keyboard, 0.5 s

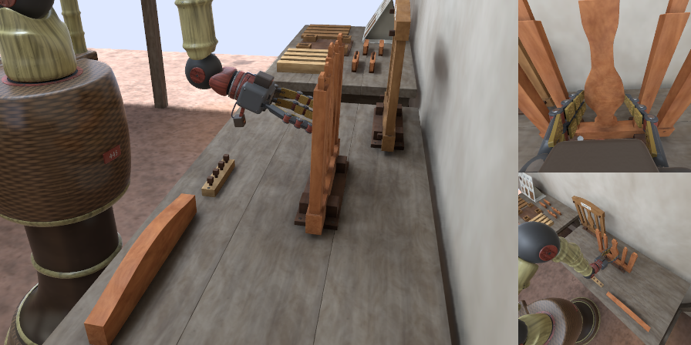R 124 377 935, 91 36 -23, -25 0 -97, 81. Base. Camera 553, -1 47 88, 100 2 0

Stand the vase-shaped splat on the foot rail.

> f12 x9
